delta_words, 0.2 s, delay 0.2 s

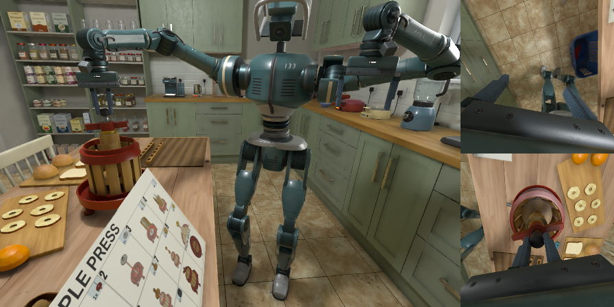R -411 135 731, 0 100 -1, -92 0 -39, 26. L 371 83 631, 0 100 0, -91 0 41, 110. Base. Camera 490, 1 35 93, 100 -2 0

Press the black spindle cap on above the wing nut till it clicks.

R down 13 close 25 L right 0 B500500500
